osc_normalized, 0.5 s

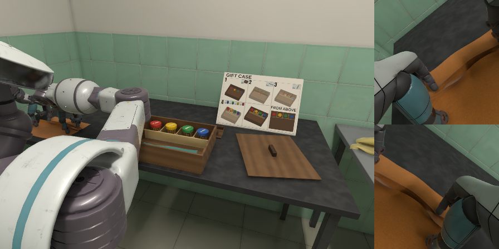R 766 376 801, 1 0 -100, 100 -6 1, 31, tips 21 21 153, 22 92 155, 9 54 93. L 788 578 801, 1 0 -100, -98 19 -1, 33, tips 21 -19 154, 22 -91 155, 9 -54 93. Base. Camera -124 -430 1334, 88 20 -43, 23 -97 3

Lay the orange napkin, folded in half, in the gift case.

[0.000, 0.000, 0.000, 0.000, 0.000, 0.000, 0.67, -0.004, 0.029, 0.001, 0.003, -0.031, -0.002, 0.000, 0.000, 0.000, 0.000, 0.000, 0.000, 0.000, 0.000, 0.000, 0.71, -0.001, -0.050, -0.005, 0.004, 0.043, -0.003, 0.000, 0.000, 0.000, 0.000, 0.000, 0.000]
